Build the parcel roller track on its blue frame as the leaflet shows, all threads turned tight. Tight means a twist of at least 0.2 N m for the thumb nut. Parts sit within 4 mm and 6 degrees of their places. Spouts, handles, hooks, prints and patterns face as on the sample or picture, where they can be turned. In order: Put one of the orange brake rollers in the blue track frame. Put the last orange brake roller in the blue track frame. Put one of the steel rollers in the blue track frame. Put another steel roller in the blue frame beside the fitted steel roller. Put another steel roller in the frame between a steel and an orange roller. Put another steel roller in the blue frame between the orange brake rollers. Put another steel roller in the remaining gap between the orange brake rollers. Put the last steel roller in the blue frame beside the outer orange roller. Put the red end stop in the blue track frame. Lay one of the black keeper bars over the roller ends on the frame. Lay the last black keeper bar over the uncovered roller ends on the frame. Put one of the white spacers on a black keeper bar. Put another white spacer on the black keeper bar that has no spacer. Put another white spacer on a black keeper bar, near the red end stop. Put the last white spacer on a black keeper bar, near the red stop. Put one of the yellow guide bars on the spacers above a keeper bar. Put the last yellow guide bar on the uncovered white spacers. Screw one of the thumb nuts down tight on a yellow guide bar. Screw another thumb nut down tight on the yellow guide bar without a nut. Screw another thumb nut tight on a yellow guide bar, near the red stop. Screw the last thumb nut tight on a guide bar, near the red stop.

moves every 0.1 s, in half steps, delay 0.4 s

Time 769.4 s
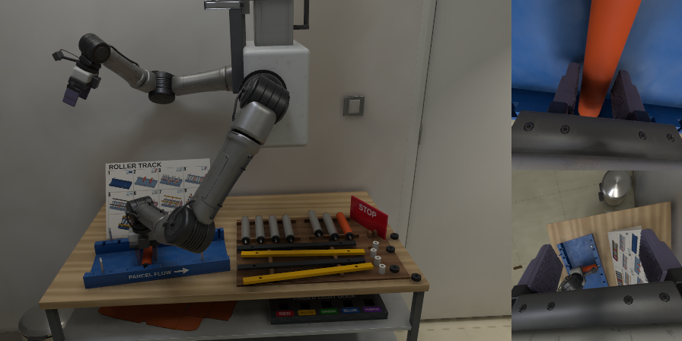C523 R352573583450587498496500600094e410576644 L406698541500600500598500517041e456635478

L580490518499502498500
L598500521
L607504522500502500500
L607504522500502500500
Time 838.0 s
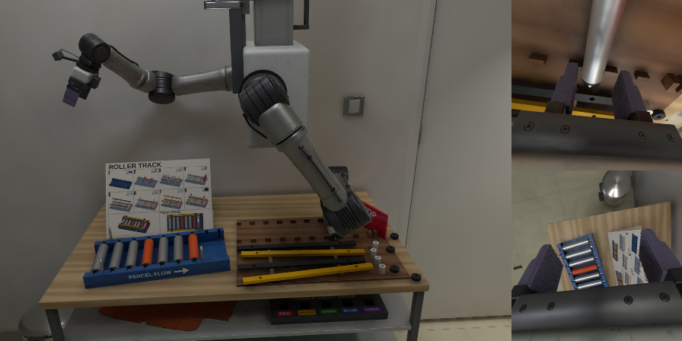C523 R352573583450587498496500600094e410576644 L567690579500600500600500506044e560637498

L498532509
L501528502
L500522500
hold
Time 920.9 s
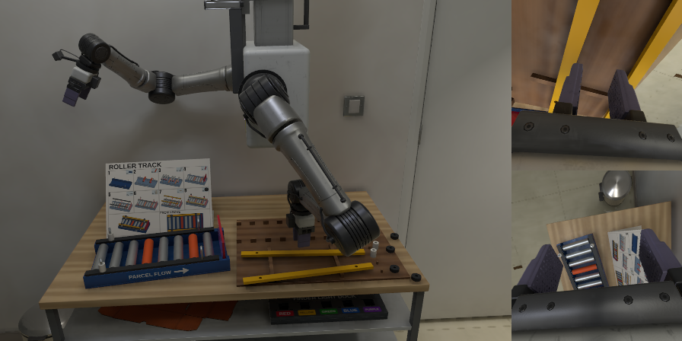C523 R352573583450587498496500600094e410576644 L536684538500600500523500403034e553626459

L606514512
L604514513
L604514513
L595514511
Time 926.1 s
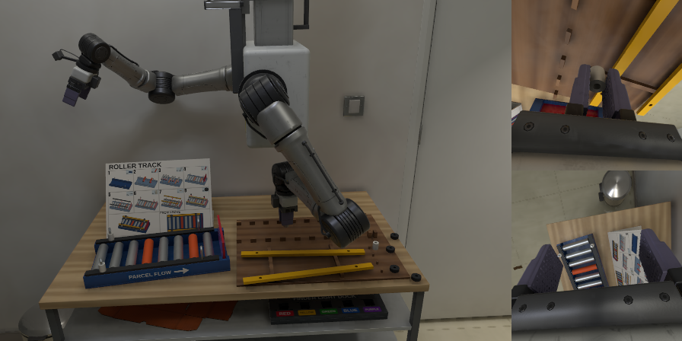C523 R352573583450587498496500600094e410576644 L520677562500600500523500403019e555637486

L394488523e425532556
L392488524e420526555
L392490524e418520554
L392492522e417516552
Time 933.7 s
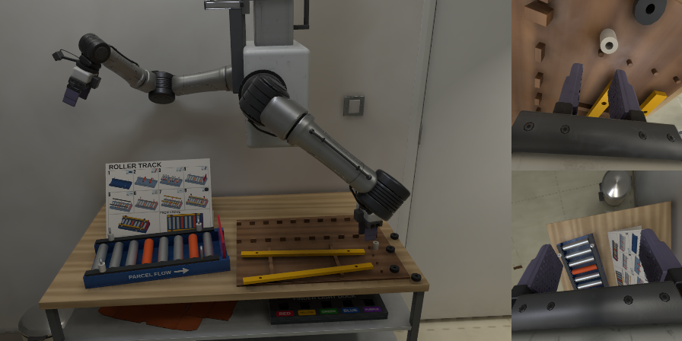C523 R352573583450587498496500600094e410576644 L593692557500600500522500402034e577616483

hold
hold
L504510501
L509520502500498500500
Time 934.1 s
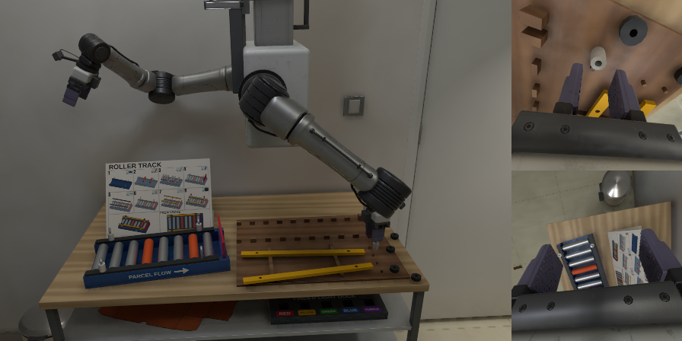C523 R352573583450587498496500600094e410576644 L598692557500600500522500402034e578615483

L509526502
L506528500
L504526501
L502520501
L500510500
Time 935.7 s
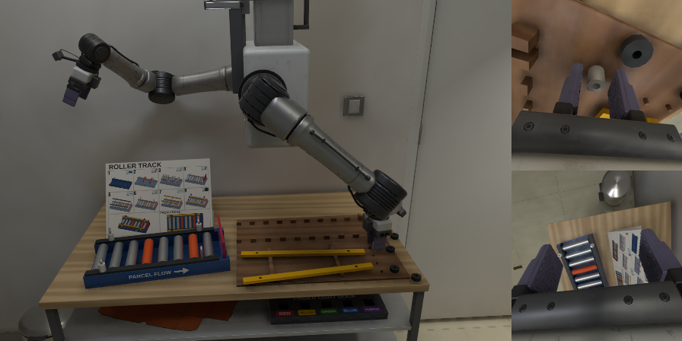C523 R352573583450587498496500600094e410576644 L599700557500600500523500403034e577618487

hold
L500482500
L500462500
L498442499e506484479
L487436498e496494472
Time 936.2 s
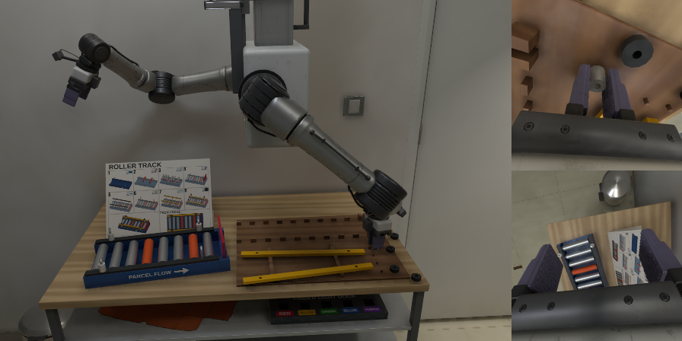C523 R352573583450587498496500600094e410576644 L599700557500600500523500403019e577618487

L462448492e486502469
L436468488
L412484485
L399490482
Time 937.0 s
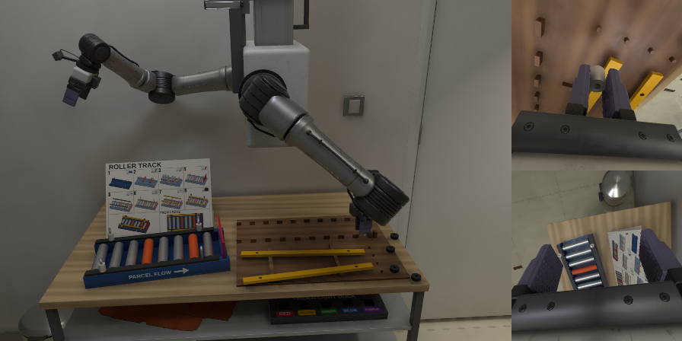C523 R352573583450587498496500600094e410576644 L584684554500600500523500403019e575616477

L394490481
L394490481
L395488483e469526495
L394490481e471526500
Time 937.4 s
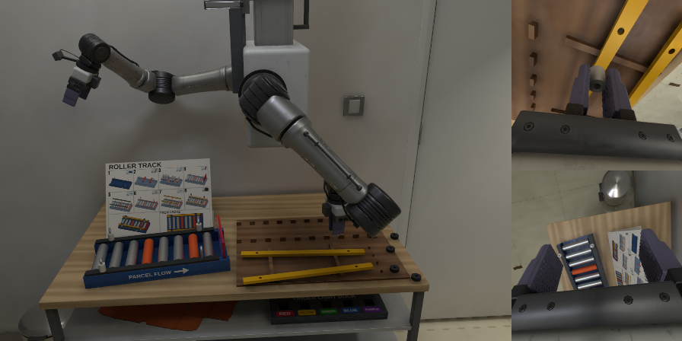C523 R352573583450587498496500600094e410576644 L561681550500600500523500403019e568620470

L394490481
L394488481
L392488482
L395490483
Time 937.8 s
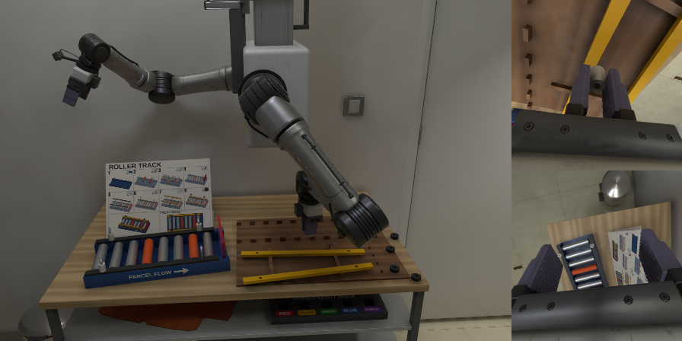C523 R352573583450587498496500600094e410576644 L538679546500600500523500403019e561625468

L395490483
L394490481e439536512
L394488480e437534513
L394488481e426534510
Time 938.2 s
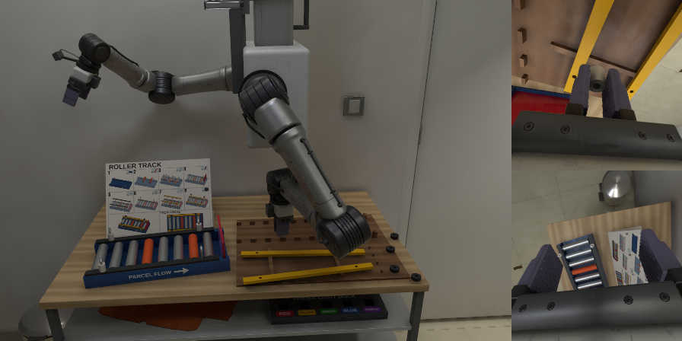C523 R352573583450587498496500600094e410576644 L514676542500600500523500403019e551633468

L394490481e413530503
L394492481e414524505
L394494481e419520509
L397496483e424516510
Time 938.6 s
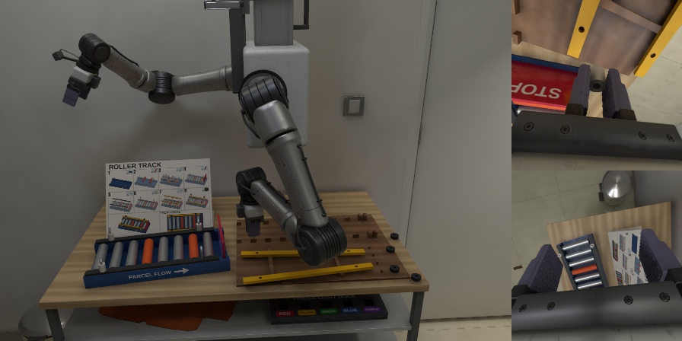C523 R352573583450587498496500600094e410576644 L492674538500600500523500403019e538641470

L406498484e431512508
L423498485e443508506
L449498490e464504505
L474500495
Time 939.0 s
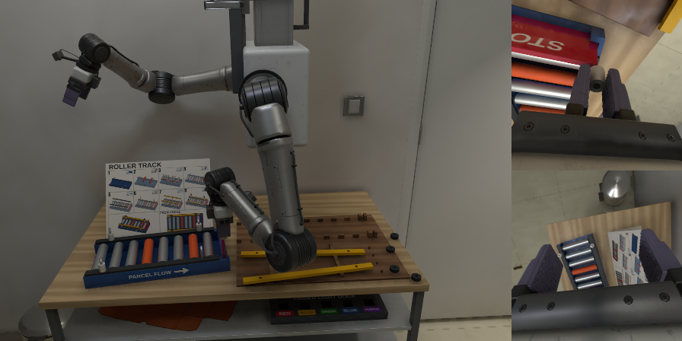C523 R352573583450587498496500600094e410576644 L469672534500600500523500403019e519646471

L489502499
L498500499
hold
hold
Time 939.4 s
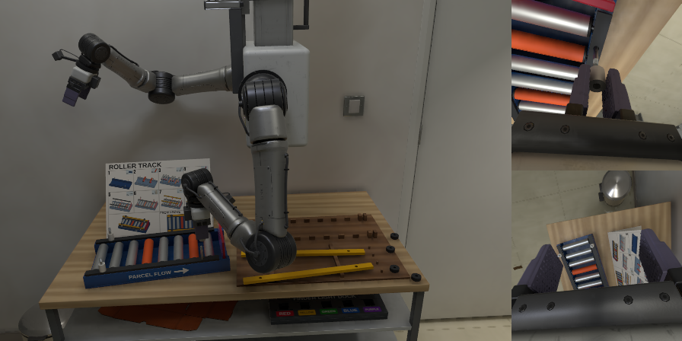C523 R352573583450587498496500600094e410576644 L454672531500600500523500403019e507648473

L500500500
hold
L500502500
L500512500
L501522502
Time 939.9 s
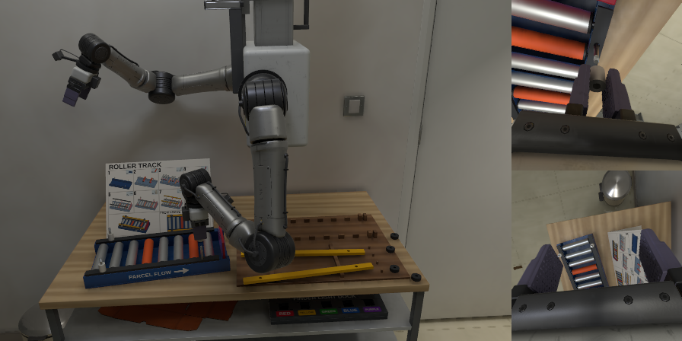C523 R352573583450587498496500600094e410576644 L453672531500600500523500403019e506648473

L501526502
L500526500
L499524498
L500522500
L500520500
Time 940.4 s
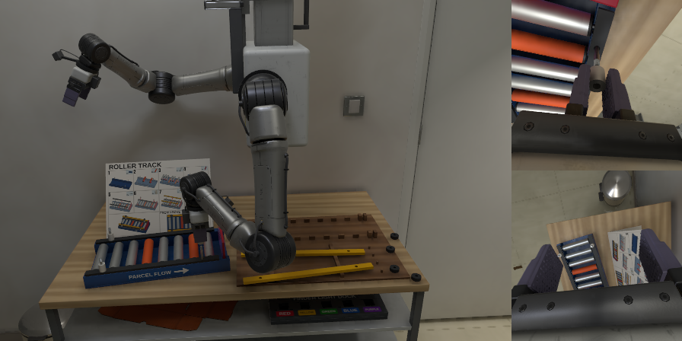C523 R352573583450587498496500600094e410576644 L453675531500600500523500403019e507648473

L500518500
L500510500
hold
hold
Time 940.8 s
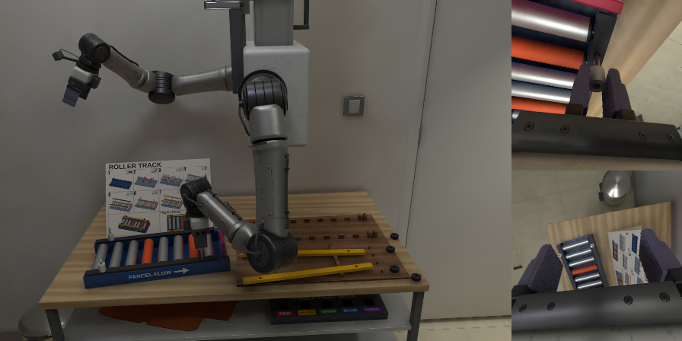C523 R352573583450587498496500600094e410576644 L453680531500600500523500403019e508648472

L500514500
L500528500e508502506
L500532500
L500526500
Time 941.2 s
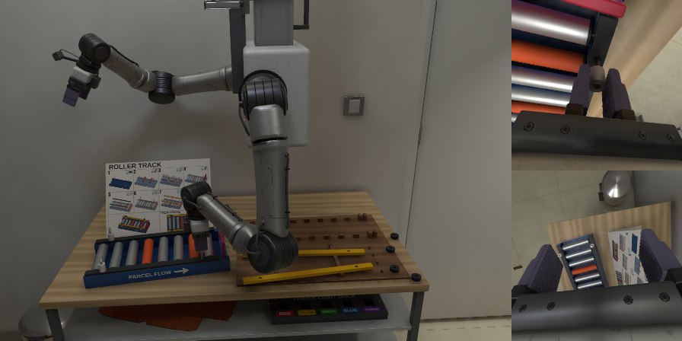C523 R352573583450587498496500600094e410576644 L453682531500600500523500403019e508648472

L500514500
L500506500
hold
hold
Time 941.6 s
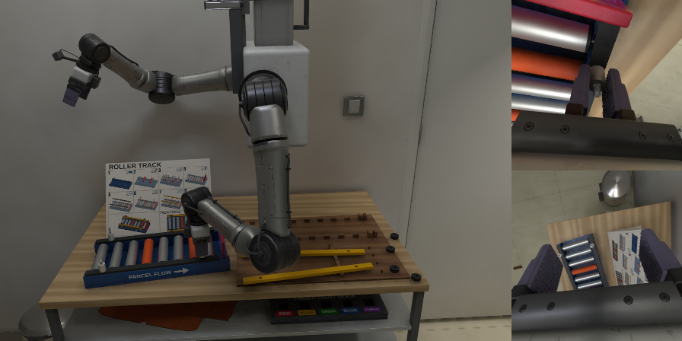C523 R352573583450587498496500600094e410576644 L453688531500600500523500403019e509648472

L500498500500500500511
hold
hold
hold
hold
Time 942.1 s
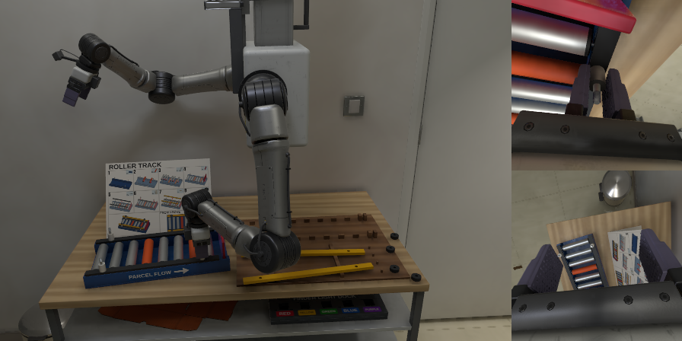C523 R352573583450587498496500600094e410576644 L453689531500600500523500403019e510648472

hold
L500498500
L500484500
L500468500
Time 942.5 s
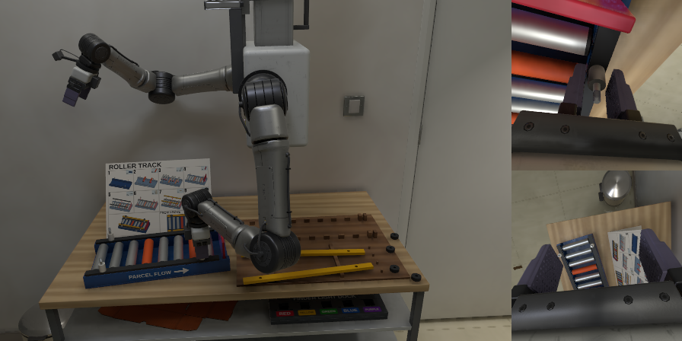C523 R352573583450587498496500600094e410576644 L453689531500600500523500403030e510648472

L500448500
L504436501e491502505
L518446505500502500500e502502506
L536466510499506498506e514500504
L560488518499508498500
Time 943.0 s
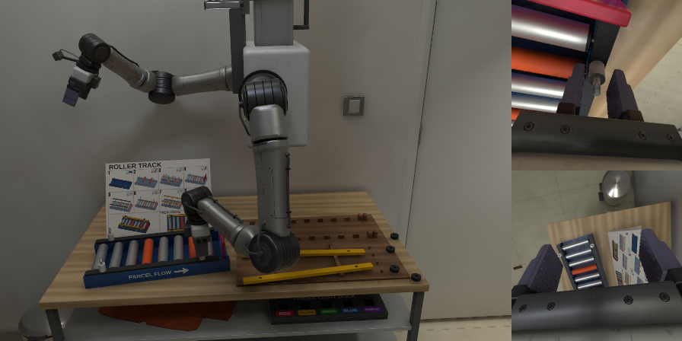C523 R352573583450587498496500600094e410576644 L453685531500600500523500403030e509648472

L578504525500510500500
L592512527500512500500
L593518526500512500500e559490495
L592524527500512500500e561488496
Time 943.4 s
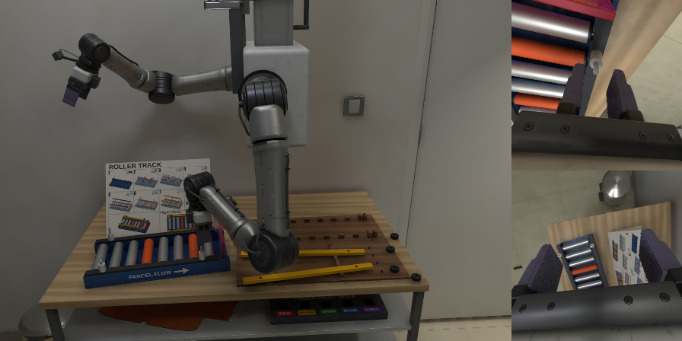C523 R352573583450587498496500600094e410576644 L457674532500600500521500402030e509648473

L592530527500512500500e555486496
L589536526500512500500e551486495
L584540523500510500500e545486497
L575536519502510499500e537486497
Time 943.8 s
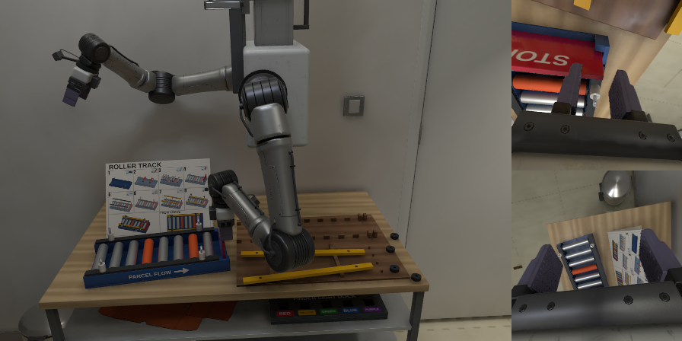C523 R352573583450587498496500600094e410576644 L475676538500600500513500401036e520646471

L560530518502508499500
L537518512499504498500
L519510507499502498500
L507504502
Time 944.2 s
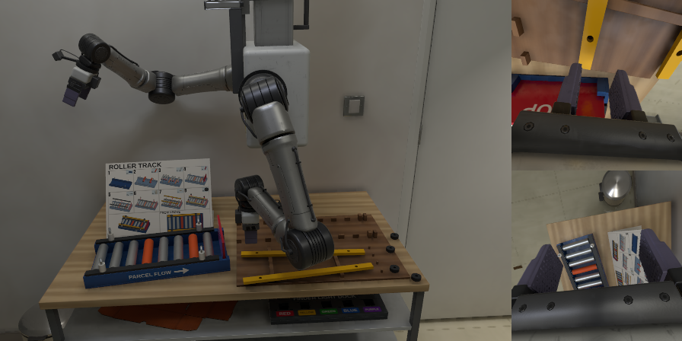C523 R352573583450587498496500600094e410576644 L495684543500600500504500400036e531643471

hold
hold
hold
L519504501
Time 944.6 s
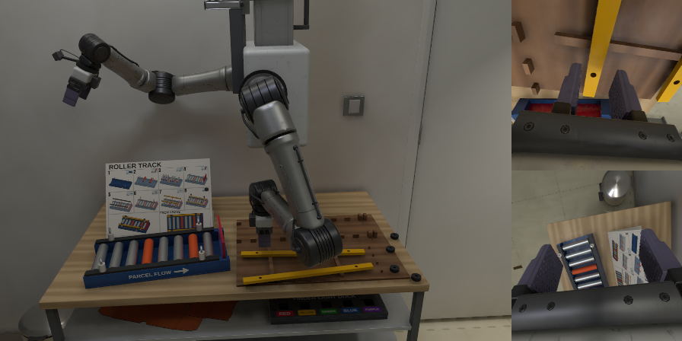C523 R352573583450587498496500600094e410576644 L504688546500600500500500400036e535642471

L542508500
L568514498
L587518499
L598520500
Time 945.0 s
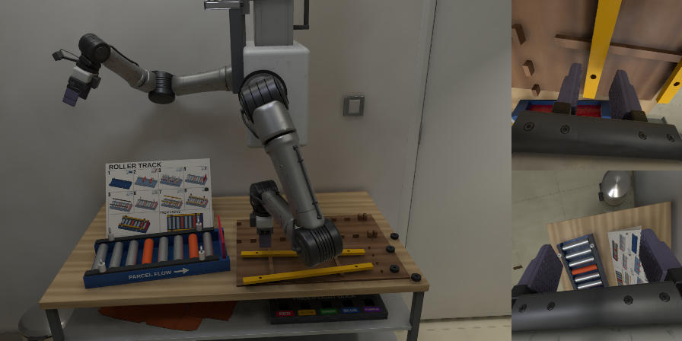C523 R352573583450587498496500600094e410576644 L504689546500600500500500400036e536642471

L598520500501502502500
L577522500e539476497
L552526499500500500500
L525528501
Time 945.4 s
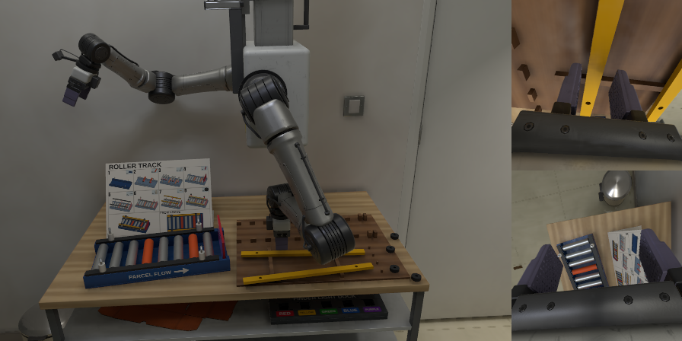C523 R352573583450587498496500600094e410576644 L520692546500600500500500400036e542638469

L507526502500500500479
L498518501
hold
hold
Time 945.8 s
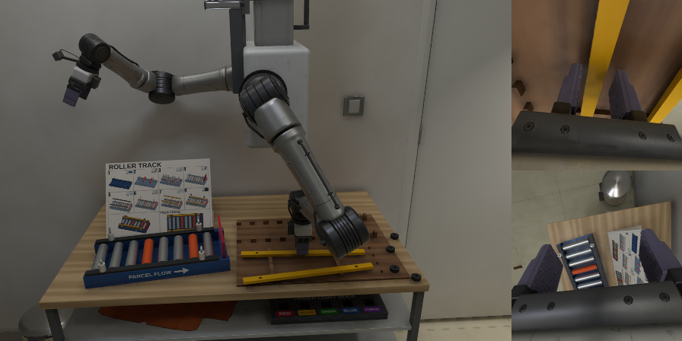C523 R352573583450587498496500600094e410576644 L535697546500600500500500400036e550633468

L500500500
hold
hold
L500500500500500500493
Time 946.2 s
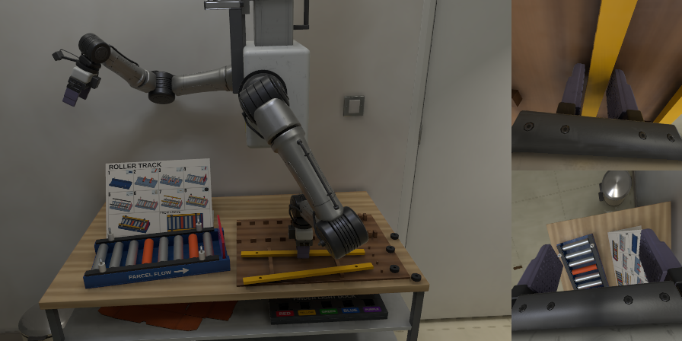C523 R352573583450587498496500600094e410576644 L535700546500600500500500400025e550634468

L500500500500500500504
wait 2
L500482500
L498460501
L490434501
L476416505
L453416510500498500500
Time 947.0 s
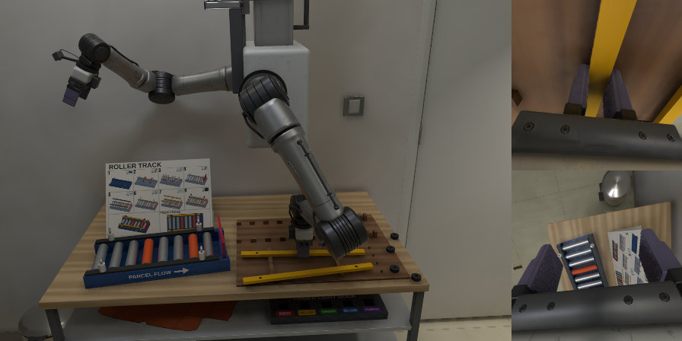C523 R352573583450587498496500600094e410576644 L535700546500600500500500400021e550634468

L429430515
L408452519500496500500
L397472520500494500500
L394488521
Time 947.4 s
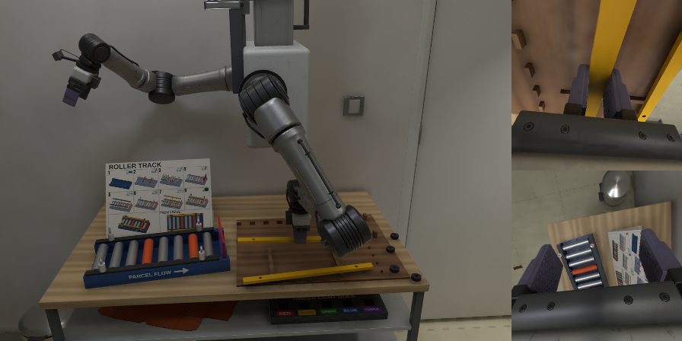C523 R352573583450587498496500600094e410576644 L532685547500600500500500400021e551632467

L391496520498496501500e445544554
L391498520499496502500e441540555
L394500521501494502500e436538552
L393500519e429534550
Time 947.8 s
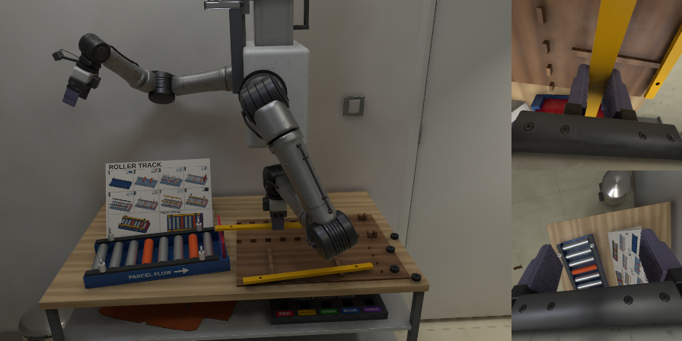C523 R352573583450587498496500600094e410576644 L512676551500600500503500400021e545639475

L393500519500496500500e426528551
L392500522500496500500e423522550
L392500522500496500500e421518549
L393498519501496502500e419514545
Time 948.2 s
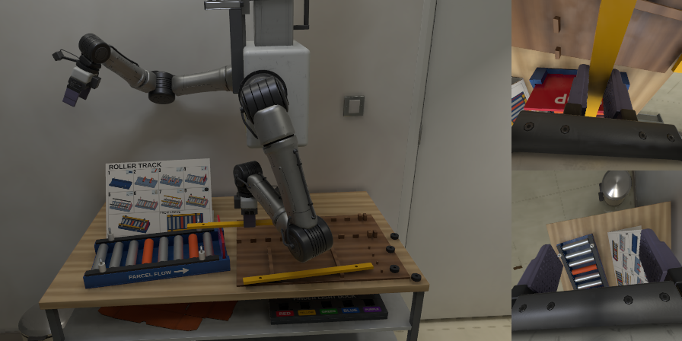C523 R352573583450587498496500600094e410576644 L489676555500600500506500400021e532649486

L393498519501494502500e419508543
L394498521e419502543
L392500522501496502500e419498543
L393500519501494502500e418494541
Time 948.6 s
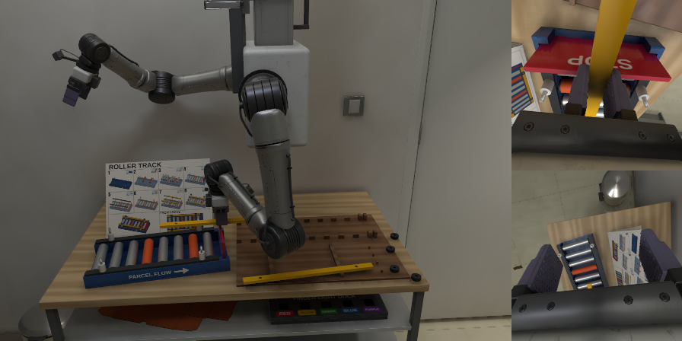C523 R352573583450587498496500600094e410576644 L465676560500600500509500400021e515654497

L393498519e418488539
L393498519500496500500e417482537
L396498521500496500500e419478537
L403498518501496502500e426476532
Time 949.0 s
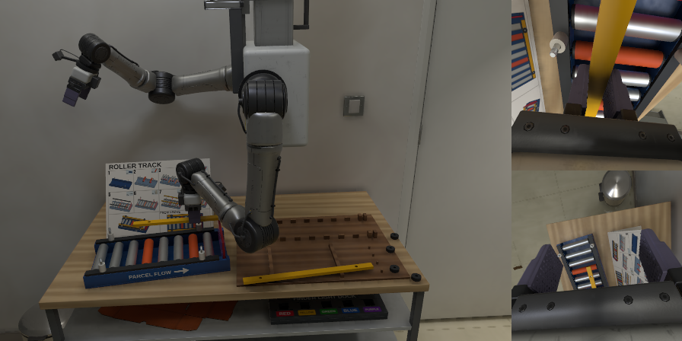C523 R352573583450587498496500600094e410576644 L442676564500600500513500401021e498655507

L417500516501496502500e437476527
L442500509e458482519
L468500505
L488500502
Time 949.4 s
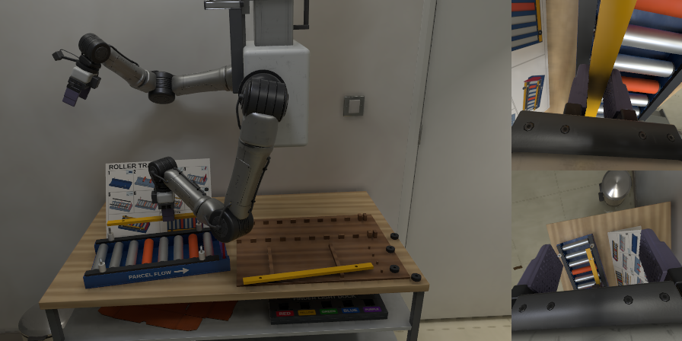C523 R352573583450587498496500600094e410576644 L419675569500600500516500401021e480651515

L496500501
hold
hold
hold
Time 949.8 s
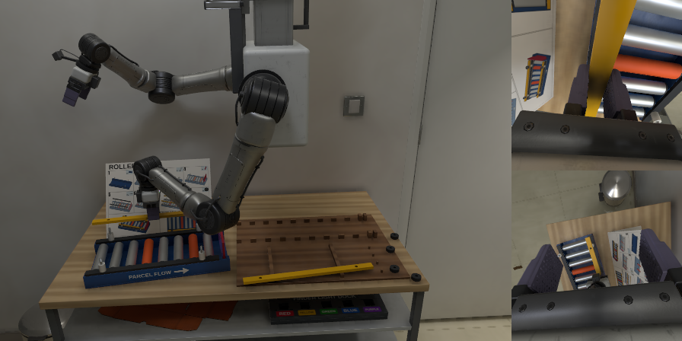C523 R352573583450587498496500600094e410576644 L408675571500600500517500401021e470647520

hold
L500512500500498500500
L502524499
L501528498
L499526498
L500524500
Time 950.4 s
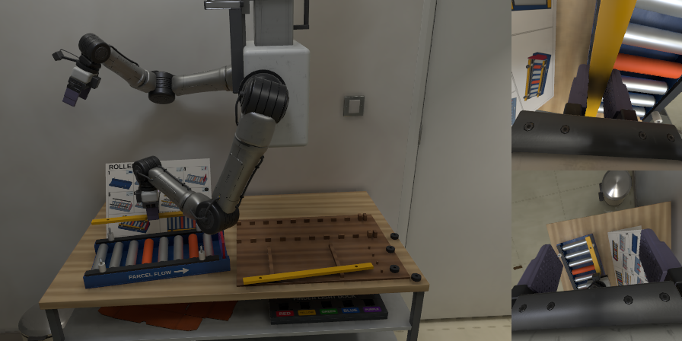C523 R352573583450587498496500600094e410576644 L407675571499600500517500401021e469647520

L500524500
L500522500
L500518500
L500512500
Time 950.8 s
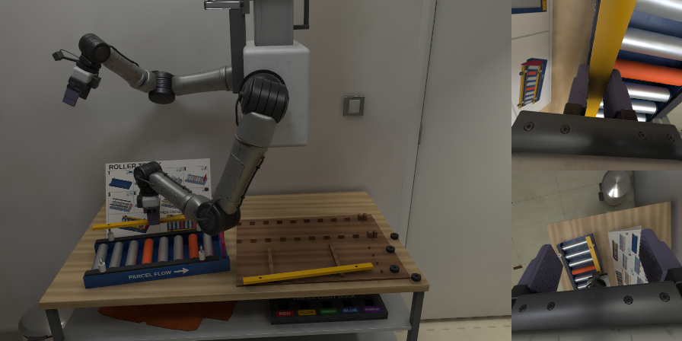C523 R352573583450587498496500600094e410576644 L407681570499600500518500402021e470647519

hold
hold
hold
L500500500498500501510
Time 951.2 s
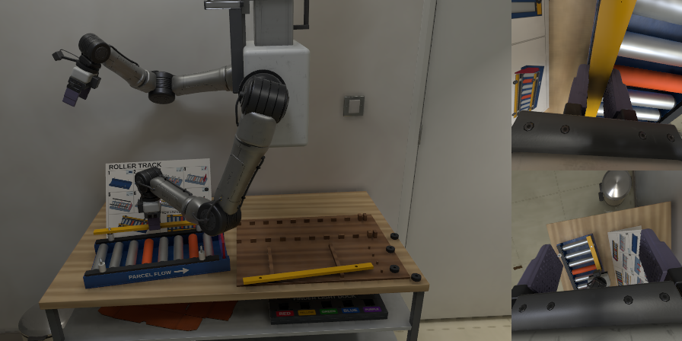C523 R352573583450587498496500600094e410576644 L408686571499600500518500402021e471648519

hold
hold
hold
L502498499
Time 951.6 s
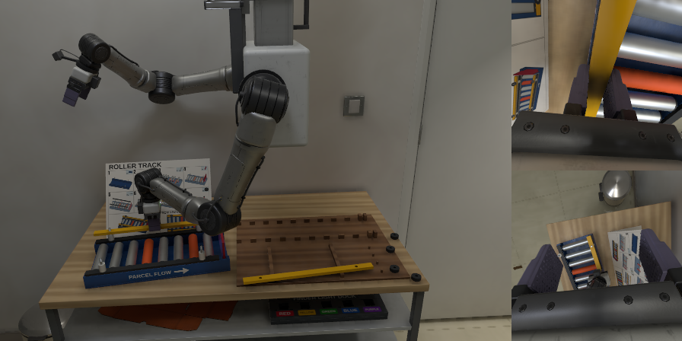C523 R352573583450587498496500600094e410576644 L407686571500600500518500402021e471648519

L502482499
L502466499
L512458492
L530462481
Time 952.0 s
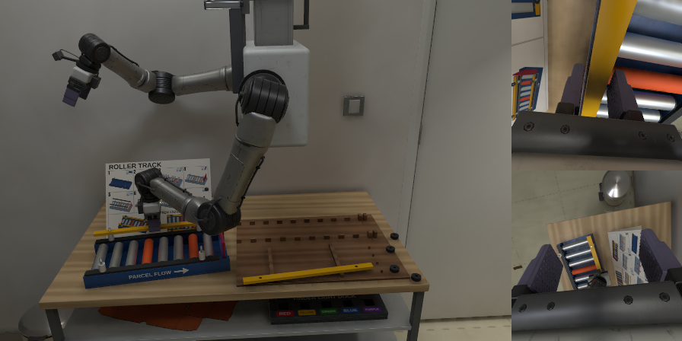C523 R352573583450587498496500600094e410576644 L407686571499600499518499402031e470647519

L557476466e548520471
L577490456e568526461
L588500451e577524450
L591500448500500500505e579520443
